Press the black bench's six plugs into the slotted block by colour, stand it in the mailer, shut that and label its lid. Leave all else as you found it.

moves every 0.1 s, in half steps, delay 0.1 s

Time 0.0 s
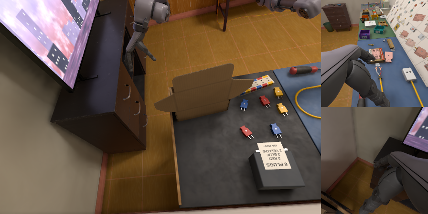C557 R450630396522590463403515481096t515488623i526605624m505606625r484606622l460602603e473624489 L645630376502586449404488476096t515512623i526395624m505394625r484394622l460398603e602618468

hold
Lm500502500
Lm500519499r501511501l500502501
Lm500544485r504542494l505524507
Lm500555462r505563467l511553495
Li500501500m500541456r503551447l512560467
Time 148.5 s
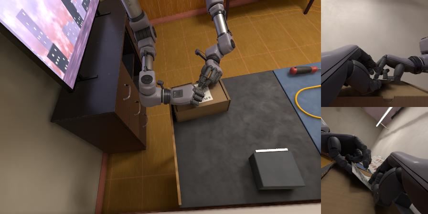C557 R511652355567574504574433491000t521544580i521548625m505543575r489540566l473538560e455618430 L513647368442534426468573560021t514472624i522437625m505435626r489460565l473462558e540606484

Ri499492497 L502496504t503501501r500500501
L502498506t503500500l500500501
Ri499491497 L502498508t503498500
L501498512t503498500
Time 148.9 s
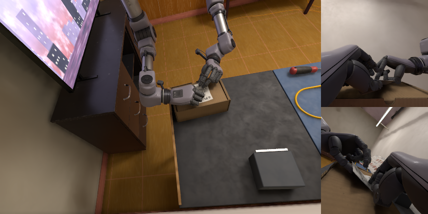C557 R511652355567574504574433491000t521544580i520548625m505543575r489540566l473538560e455618430 L513646369442534426468574560020t515473625i522437625m505437625r489460566l473462559e541605485

L501498516t503497500
Ri499491496 L499498518
Ri499490496 L499498520t503497499
Ri499490496 L499498518
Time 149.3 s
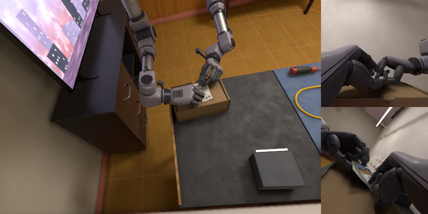C557 R511652355568574504574433490000t521544580i520548625m505543575r489540566l473538560e455618430 L513646371442534426468573560018t516470625i522437625m505437625r489460566l473462560e541604487

L501498516t499499499
L503496518t498500500
L509496522500502500500
R498504502 L525492523500510500500
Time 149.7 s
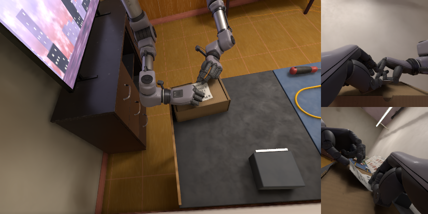C557 R511652354567574504574433490000t521544580i520547625m505543575r489540566l473538560e456618430 L514645375441534427468573560016t516469624i522437625m505437625r489460566l473462560e542602490

R498498502 L547486522500518500500
R500490506 L567480521500526500500
R497486512 L577476520500530500500
R497488524i499494497 L583476518500534500500
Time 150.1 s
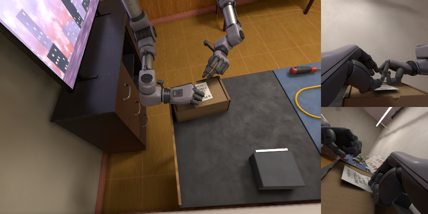C557 R511650355567574504574434490000t521544580i520542623m505543575r489540566l473538560e456618432 L523642379432534436477573564016t515469624i522437625m505437625r489460566l473462560e564602492

R497498532i500502501 L585476518500534500500
R499508524i500505502 L581476518500532500500
R497516512i500504502 L575478515500530500500
R500518502i500503501 L562482511500524500500
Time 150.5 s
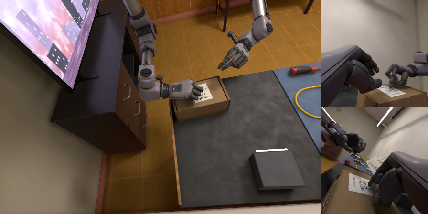C557 R510650360567574504574434490000t521544580i520545624m505543575r489540566l473538560e456618436 L540637384418535454493573568016t515469624i522437625m505437625r489460566l473462560e596595485

R500514500 L540488508500516502500
L518496505
hold
R502500500i500501500
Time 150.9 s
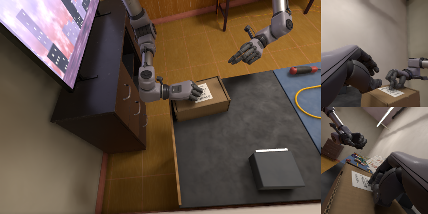C557 R510652360567574504574433490000t521544580i521548625m505543575r489540566l473538560e455618436 L547634386414534463499573568016t515469624i522437625m505437625r489460566l473462560e604592482

R502492502i500500501
R500486510i500501500
R497486518i500498499
R495492530
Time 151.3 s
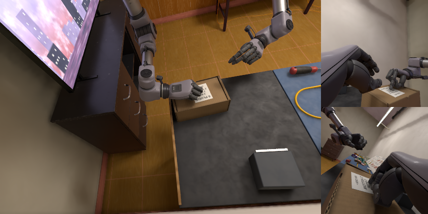C557 R510650362567574504574434490000t521544580i520546624m505543575r489540566l473538560e456618438 L547635386414534462499573568016t515469624i522437625m505437625r489460566l473462560e603592482

R496500536i500502501
R497508530i500502501
R497514516
R498518504
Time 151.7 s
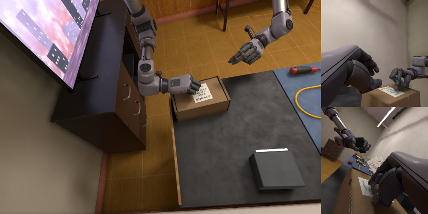C557 R509650368567574504574434490000t521544580i520547625m505543575r489540566l473538560e456617444 L547635386414534462499573568016t515469624i522437625m505437625r489460566l473462560e603592482

R500516500
R500510500 L502500500
R500506500
R502500500i500498499
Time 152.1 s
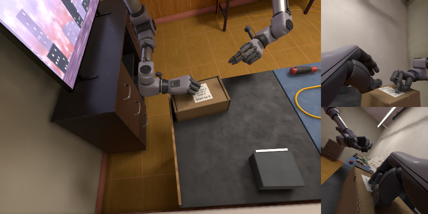C557 R509652368567574504574433490000t521544580i521549625m505543575r489540566l473538560e455617444 L547635386414534462499573568016t515469624i522437625m505437625r489460566l473462560e603592482

R502492500i500497499
R502488500
R500484500
hold
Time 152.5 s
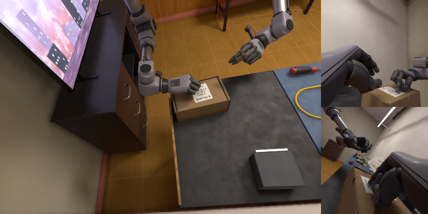C557 R509651368567574504574434490000t521544580i520547624m505543575r489540566l473538560e456617444 L548635386414534462499573568016t515469624i522437625m505437625r489460566l473462560e604592482

R500496500i500501500
hold
hold
hold
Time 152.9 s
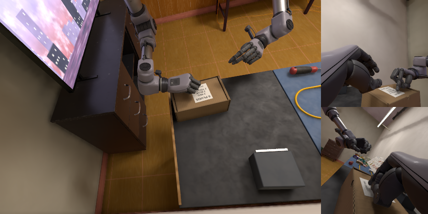C557 R509650368567574504574434490000t521544580i520545624m505543575r489540566l473538560e456617444 L548635386414534462499573568016t515469624i522437625m505437625r489460566l473462560e604592482

R494494498i500502501 Lt500502500i500498500m500498500
R486486497 Lt500506500i501494500m500494500
R470474495 Lt500509500i501491500m500491500
R456466494 Lt500511500i501490500m500490500
R438464493 Lt500511500i501489500m500489500
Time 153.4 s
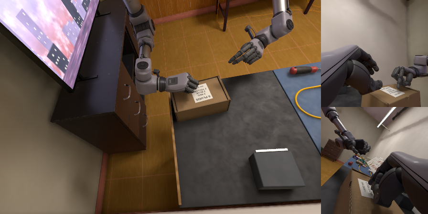C557 R505646367567574504574434491000t521544580i520547625m505543575r489540566l473538560e449618444 L548635386414534462499573568030t515476624i523430625m505430625r489460566l473462560e604592482

R424466492 Lt500511500i501490500m500489500
R414472492
R408474492
R406476494 Lm500499500
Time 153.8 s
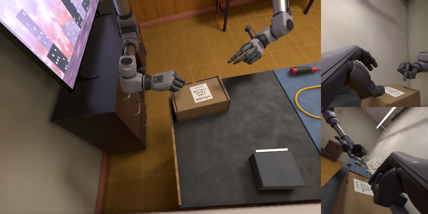C557 R487638365567574504574434491000t521544580i520547625m505543575r489540566l473538560e424616442 L548635386414534462499573568054t515488624i524419625m505418625r489460566l473462560e604592482

R414478494 Li500499500
R434484495
R458490496 L500500500
R482496497
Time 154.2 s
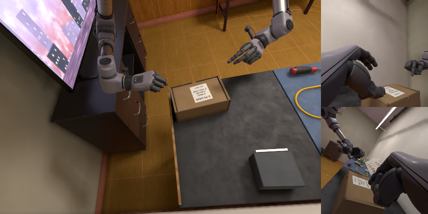C557 R473635364567574504574434490000t521544580i520547625m505543575r489540566l473538560e402607439 L547635386414534462499573568055t515488624i524418625m505418625r489460566l473462560e604592482

hold
hold
hold
hold
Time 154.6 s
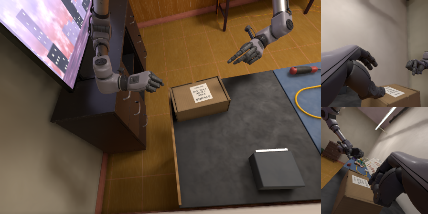C557 R472634364567574504574434490000t521544580i520547625m505543575r489540566l473538560e402607439 L548635386414534462499573568055t515488624i524418625m505418625r489460566l473462560e603592482

hold
hold
hold
hold
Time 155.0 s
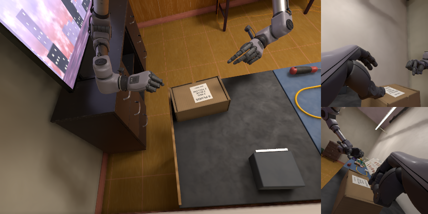C557 R472634364567574504574434490000t521544580i520547625m505543575r489540566l473538560e402607439 L547635386414534462499573568055t515488624i524418625m505418625r489460566l473462560e603592482

hold
hold
hold
hold
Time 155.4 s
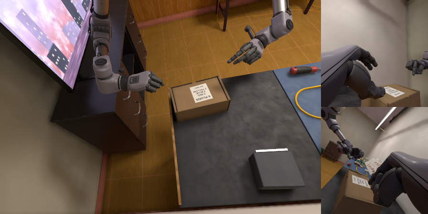C557 R472634364567574504574434490000t521544580i520547625m505543575r489540566l473538560e402607439 L547635386414534462499573568055t515488624i524418625m505418625r489460566l473462560e603592482

done
